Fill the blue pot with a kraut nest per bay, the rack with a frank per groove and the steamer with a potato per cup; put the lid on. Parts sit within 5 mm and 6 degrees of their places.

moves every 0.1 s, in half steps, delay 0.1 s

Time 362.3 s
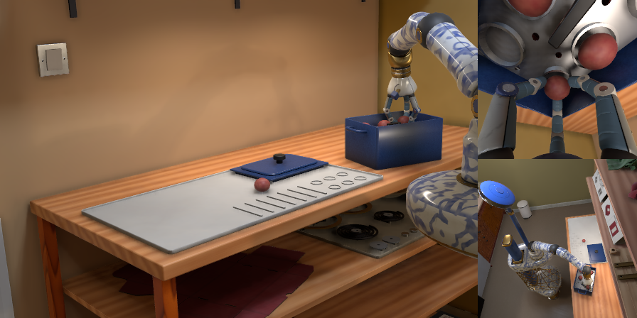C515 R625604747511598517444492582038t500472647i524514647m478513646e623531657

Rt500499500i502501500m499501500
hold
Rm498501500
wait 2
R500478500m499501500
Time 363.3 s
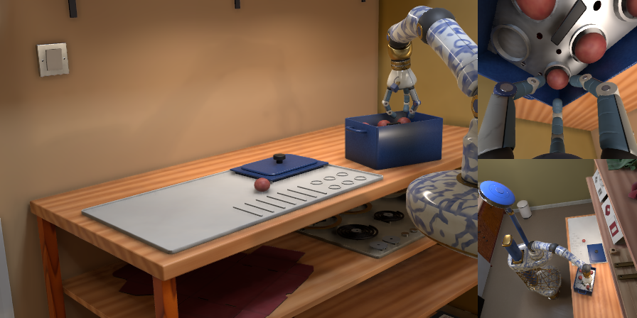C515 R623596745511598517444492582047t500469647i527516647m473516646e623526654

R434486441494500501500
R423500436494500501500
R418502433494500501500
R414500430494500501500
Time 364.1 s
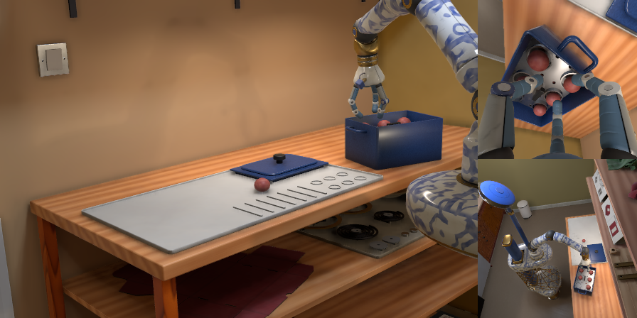C515 R591592717509599511444496583052t500466647i530517647m470517646e609508636

R417504434494500501500
R416506431493500503500
R416510431493500503500
R418516433494500501500
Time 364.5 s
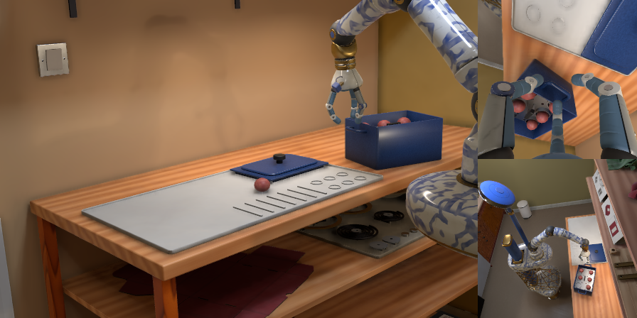C515 R575593704509599508444498583052t500466647i530517647m470517646e601505628

R419520434494500501500
R417522434495500504500
R417524434495500504500
R419526434494500501500
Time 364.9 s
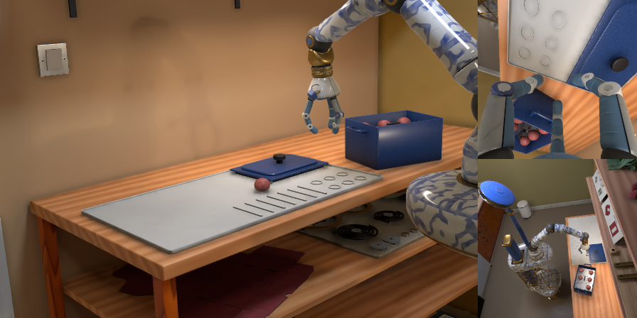C515 R554597687507600504444501583052t500466647i530517647m470517646e594506623

R419526434494500501500
R420526437496500502500
R418526435496498502500
R419526434496498502500
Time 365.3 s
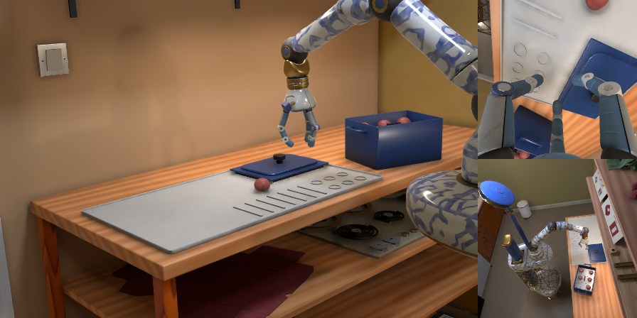C515 R536603673507600500444504583052t500466647i530517647m470517646e585511620

R419526434495500504500
R423524436495500504500
R426524441496500502500
R444518454496500502500
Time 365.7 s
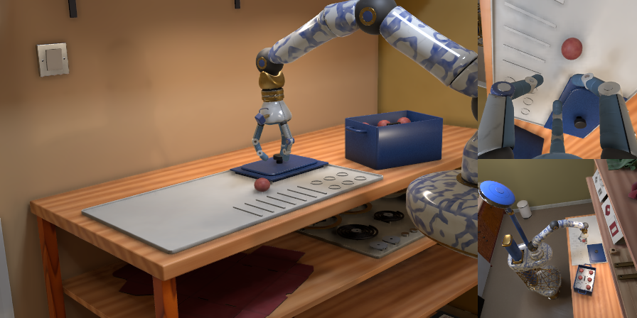C515 R520608660505600497443505582052t500466647i530517647m470517646e576518616

R463512469
R483504486
hold
hold
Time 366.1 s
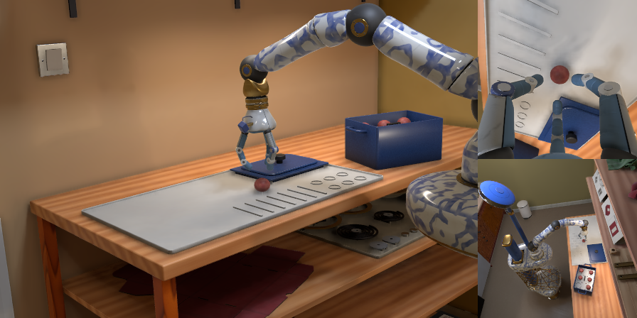C515 R509611651505600495443507582052t500466647i530517647m470517646e572523614

hold
R499514502
R499530502
R500546503
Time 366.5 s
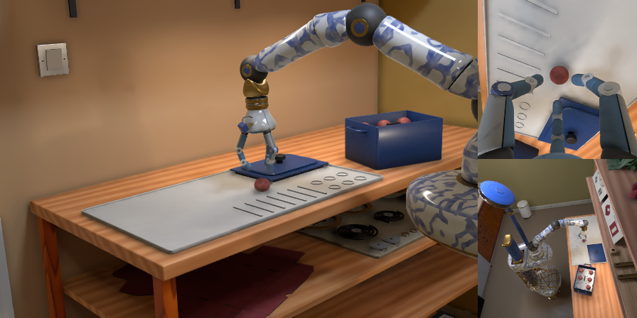C515 R509612651504600495443507582052t500466647i530517647m470517646e572523614

R502552501t500503500i497499500m502499500
R502542501t500505500i496498500m504498500
R500528500t500505500i496498500
R500514500t500505500i496497500m504498500
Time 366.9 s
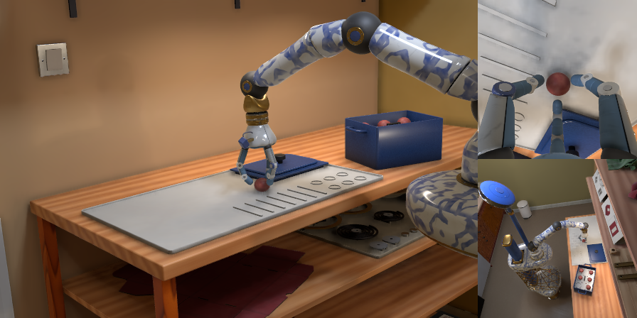C515 R509622651505600495443507582048t500469647i528516647m472517646e570528616

Rt500505500i496497500m504498500
Rt500499500i496497500m504498500
Rt500501500i498499500m501499500
Rt500510496i488494495m510494496
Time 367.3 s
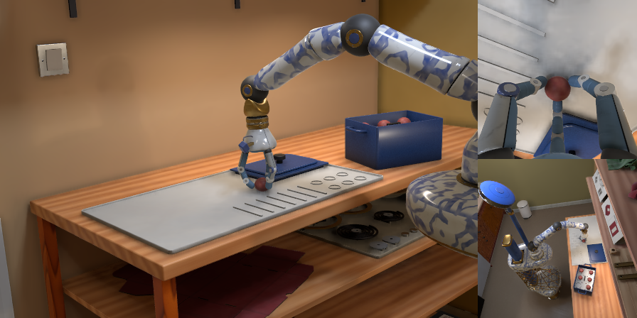C515 R509624651504600495443507582041t500472647i525514647m475515647e569529616

Rt500519492i479488489m520488490
Rt500523489i473484484m526485485
Rt500521490i475485485
R501496498i475485486
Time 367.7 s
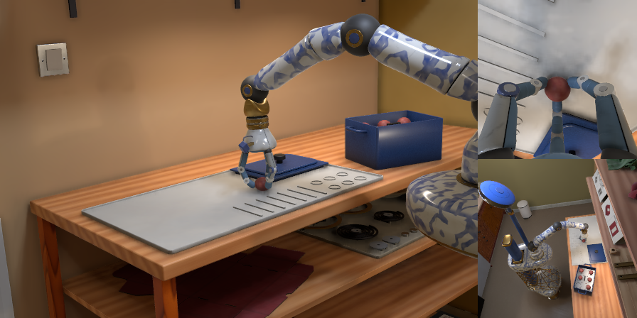C515 R509624651504600495443507582037t500475646i522513646m476513646e569528616

R504478501i476485487
R510460507500498500500
R534448521500494497500
R557444537500490497500
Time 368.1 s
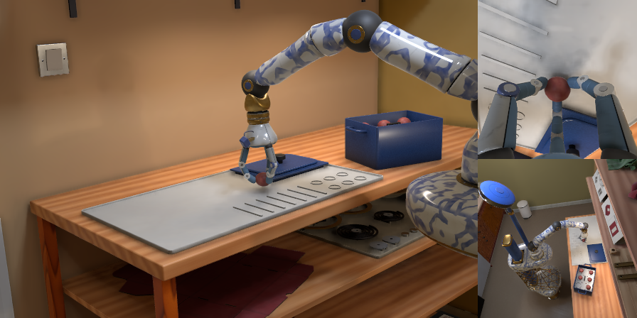C515 R510620652504600495443507582036t500475646i522513645m477513646e571526616

R576450548500488497500
R585460552498486496500
R589466555498486496500
R587466556499486494500
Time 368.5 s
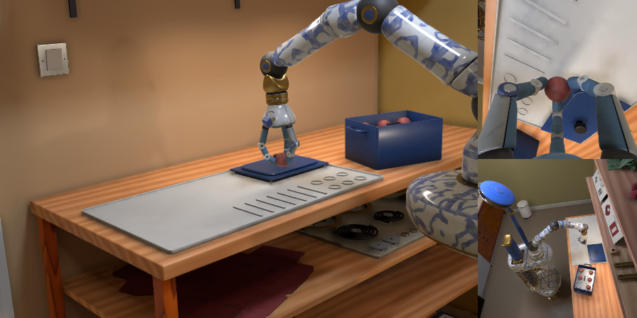C515 R526609661506600495436508576036t500475646i522513645m477513646e580515619

R589464555499484494500
R589466555498484496500
R587466556500486497500
R587464556501486496500
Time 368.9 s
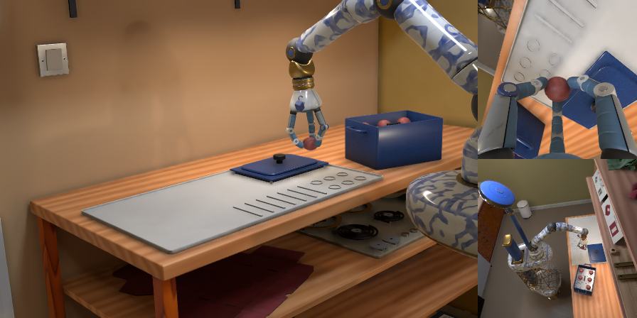C515 R543603672509599495428510569036t500475646i522513645m477513646e591508623

R587466554499486494500
R589466555498486496500
R587470556498486496500
R590476556499484494500
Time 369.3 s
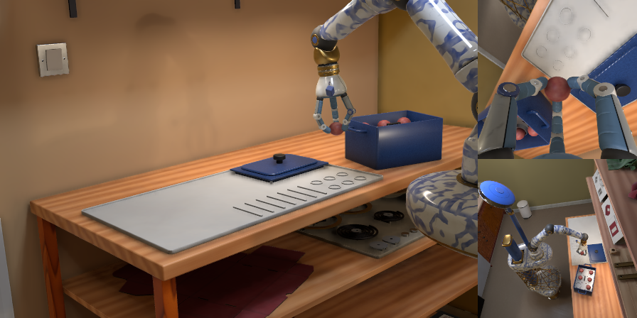C515 R565594686512599496420512559036t500475646i522513645m477513646e600504626

R590482556499484494500
R592486557498484496500
R591492559498486496500i477485487m526487486
R592496560498486496500
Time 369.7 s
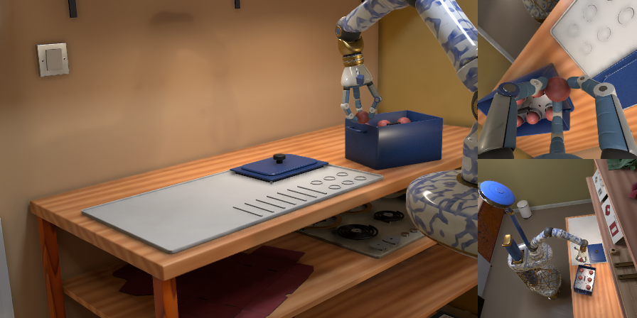C515 R583590697515599496415515550036t500475646i522513645m477513646e608504631

R592498557498484496500
R592498557498484496500
R594498558499484494500
R594498558499484494500
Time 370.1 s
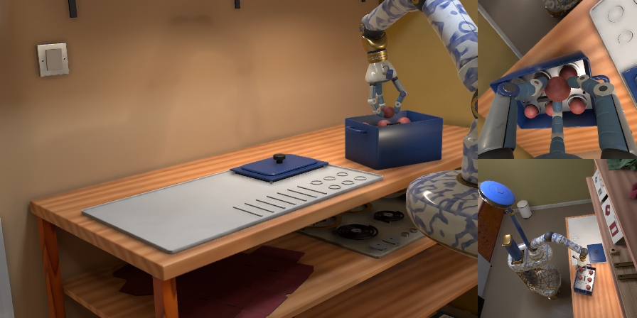C515 R603589710518598496410518540036t500475646i523513645m477514646e615507638

R589498555498486496500
R582498550498486496500
R562500541500490497500
R542500527501494498500
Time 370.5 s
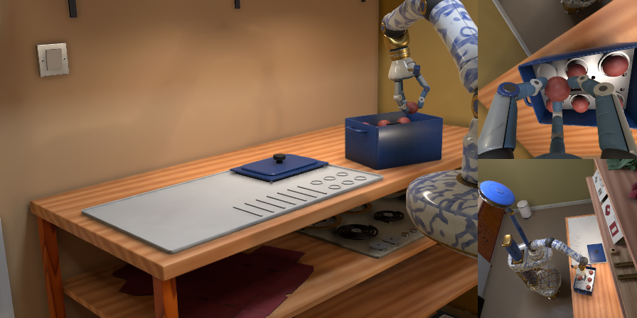C515 R626589724521598496406522527036t500475646i523513645m477514646e623514647

R521498512501496498500
hold
hold
R500500500
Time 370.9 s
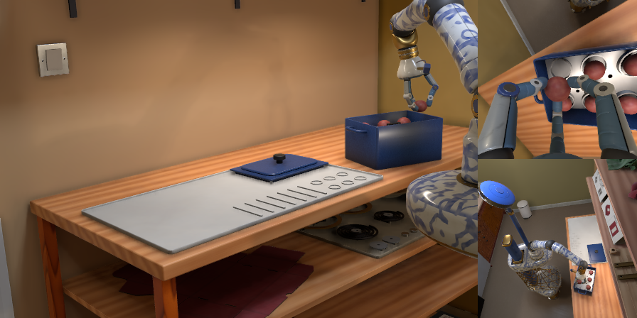C515 R632589727522597497406522524036t500475646i523513645m477514646e625517649

R500502500
R501516498
R503532495
R506548495
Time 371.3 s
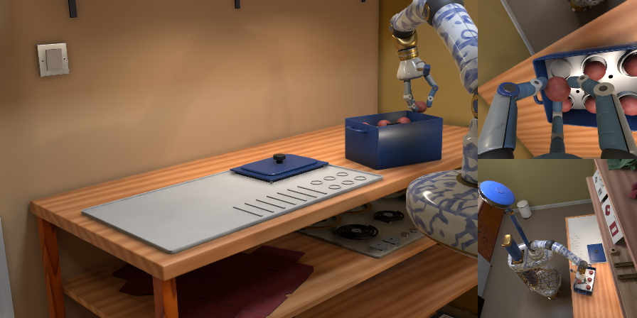C515 R632590727522597497406522524036t500475646i523513645m477514646e625517649

R509556494
R508546496e492508504
R504528498t500516493i482489491m520489490
R498512499t500505498i493496498m507496497
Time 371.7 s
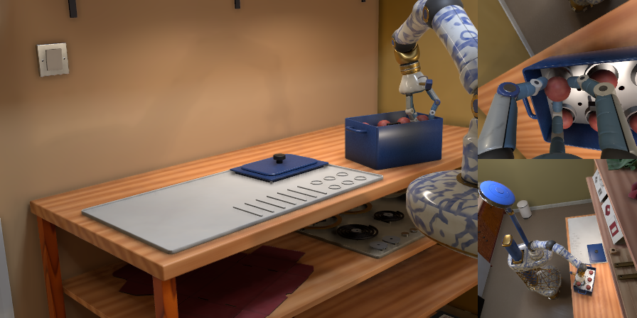C515 R633601726522597497406522524036t500475646i523513645m477514646e625518650

Rt500499500i500500501m499500500
R500500500t500499500i501500500m499501500
Rt500499500i501500500m499501500
Ri500500499
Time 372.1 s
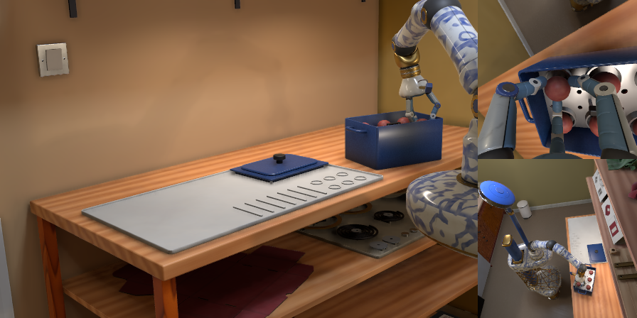C515 R633603726522597497406522524040t500472646i525514647m475514646e624519650

hold
Rt500498500i501501500
Rm499500500
hold
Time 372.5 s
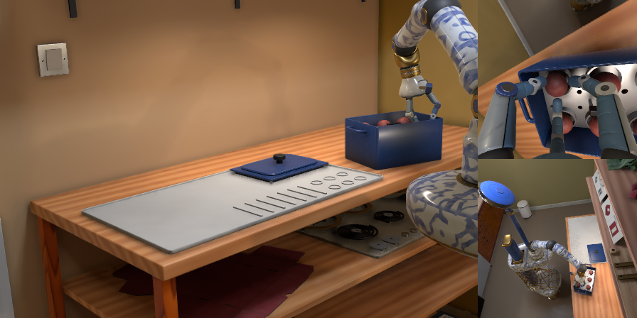C515 R633603726522597497406522524041t500472646i525514646m475515646e624519650

Rt500499501m499500501
Ri501501501
R500496500t500499500
R500480500
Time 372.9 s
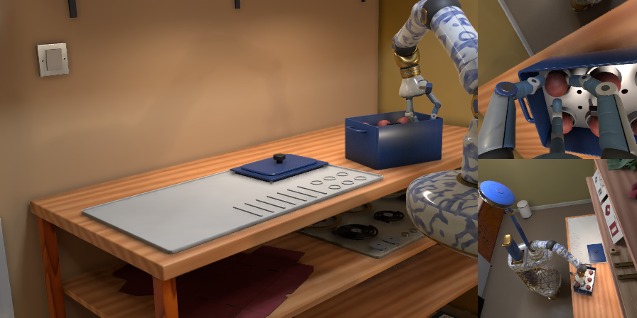C515 R633603726522597497406522524044t500470647i526515647m474515647e624519650

R496462499
R478450504500498500500
R454450507499494502500
R432468496497484505500
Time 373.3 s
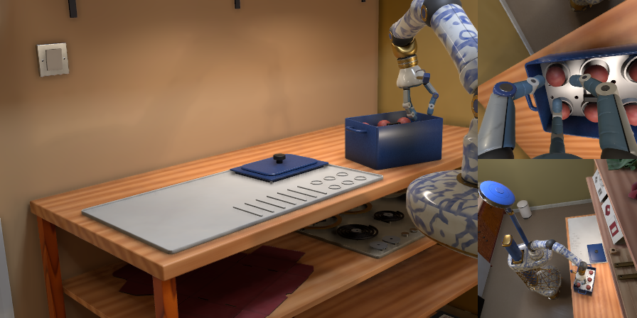C515 R630594727522597498405522523045t500469646i527515647m474515647e624517649

R414490484497476508500
R403500478497472508500
R398502478497468508500
R397504477496466509500
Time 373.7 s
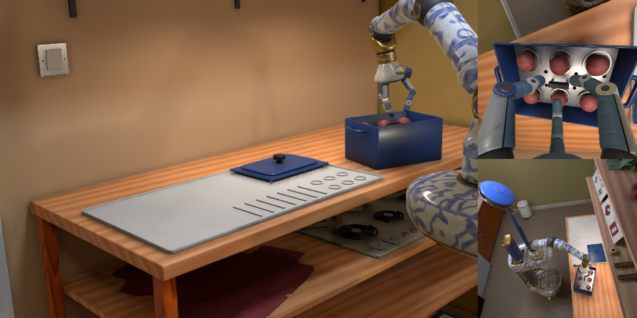C515 R610591723518598499402518504045t500469646i527515647m474515647e618516647

R398502475496466509500
R398502475499468509500
R397504477499468509500
R397504477499468509500
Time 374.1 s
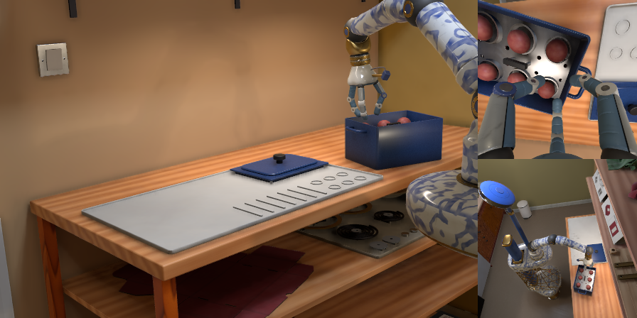C515 R587592718511599501403511479045t500469646i527515647m474515647e612515644

R397504477499468509500
R398508475501466508500
R400514476501466508500
R400520476501468508500
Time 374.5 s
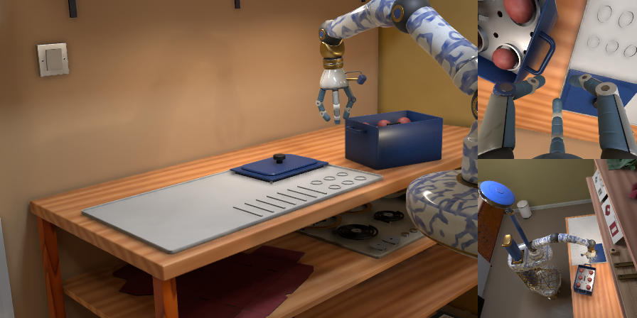C515 R567593714506600503410507457045t500469646i527515647m474515647e604518643

R401524477503468507500
R400528476503468507500
R403532478503470507500
R406534478504470508500
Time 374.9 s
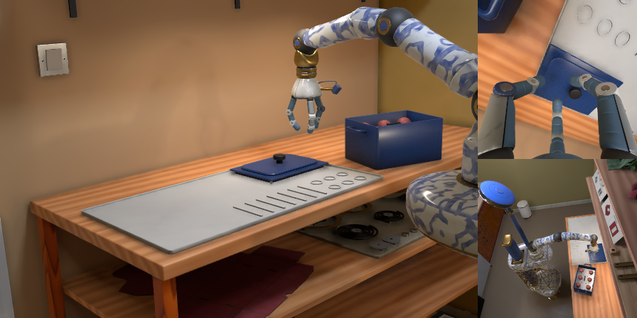C515 R541599708499600505425503434045t500469646i527515647m474515647e595526643

R414532479504472508500
R435524484504478505500
R457516492502486504500
R479508495
